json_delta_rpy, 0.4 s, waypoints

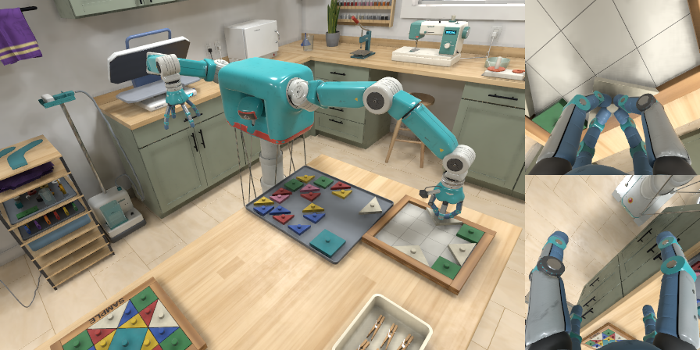R 417 -40 297, 0 0 -100, 0 100 0, 126, tips 0 -73 123, 72 0 123, 0 72 123, -72 0 123. L 20 838 40, -1 0 -100, 19 -98 0, 10, tips 0 11 122, 11 0 122, 0 -12 122, -12 0 123. Base. Camera 922 1034 766, -53 -64 -56, -73 68 -10

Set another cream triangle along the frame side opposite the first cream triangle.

{"right": {"position": {"x": -0.1, "y": -0.1, "z": -0.3}}, "left": {"position": {"x": -1.2, "y": 0.1, "z": -7.9}, "rotation": {"roll": 0.1, "pitch": 0.0, "yaw": 0.5}, "grip": 0.00, "thumb": {"thumb_x": 0.0, "thumb_y": -7.8, "thumb_z": -3.6}, "index": {"index_x": -11.6, "index_y": 0.0, "index_z": -6.6}, "middle": {"middle_x": 0.0, "middle_y": 10.6, "middle_z": -5.6}, "ring": {"ring_x": 11.8, "ring_y": 0.0, "ring_z": -5.9}}, "base": {"forward": -0.4, "left": 0.0, "turn_left": 0.0}}
